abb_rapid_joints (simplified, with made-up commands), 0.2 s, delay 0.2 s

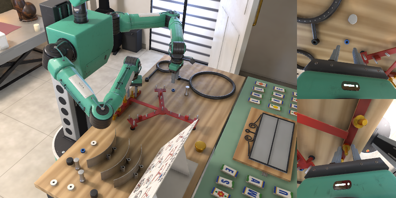R joints 69 19 -82 124 74 -102 161, 378 -5 45, 0 -1 -100, -86 -52 0, 32. L joints 90 47 -92 110 -91 87 -117, 549 210 88, 0 0 -100, 1 -100 0, 42. Torso joints 557. Base. Camera 1037 -1076 1006, -36 70 -62, 88 48 3
T_ROB_R: MoveAbsJ [69.3,19.3,-81.7,124.5,74.1,-102.4,161.0], v10, fine, tool0;
T_ROB_R: g_MoveTo 31.6;
T_ROB_L: MoveAbsJ [89.7,47.0,-92.5,109.7,-91.4,87.3,-116.9], v10, fine, tool0;
T_ROB_L: g_MoveTo 42.0;
Set_torso [556.9];
Set_base [0.0,0.0,0.0];

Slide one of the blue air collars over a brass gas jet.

T_ROB_R: MoveAbsJ [82.9,22.3,-81.8,127.3,87.6,-99.0,154.2], v300, fine, tool0;
T_ROB_R: g_MoveTo 41.6;
T_ROB_L: MoveAbsJ [85.5,46.3,-94.9,109.0,-95.9,83.1,-116.4], v150, fine, tool0;
